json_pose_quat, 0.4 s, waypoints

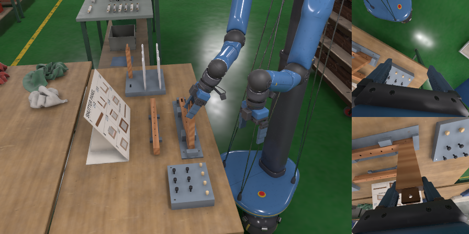R 556 78 226, 47 -19 -86, 36 93 -1, 60. L 435 340 246, 0 0 -100, 0 100 0, 94. Base. Camera 1089 1025 982, -36 -73 -59, -89 46 -2
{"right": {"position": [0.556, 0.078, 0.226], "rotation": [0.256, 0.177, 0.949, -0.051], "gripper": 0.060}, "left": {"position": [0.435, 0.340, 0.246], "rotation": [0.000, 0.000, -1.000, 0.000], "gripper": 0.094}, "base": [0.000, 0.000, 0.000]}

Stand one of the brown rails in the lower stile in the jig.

{"right": {"position": [0.556, 0.078, 0.222], "rotation": [0.255, 0.178, 0.949, -0.049], "gripper": 0.044}, "left": {"position": [0.435, 0.340, 0.247]}, "base": [0.000, 0.000, 0.001]}
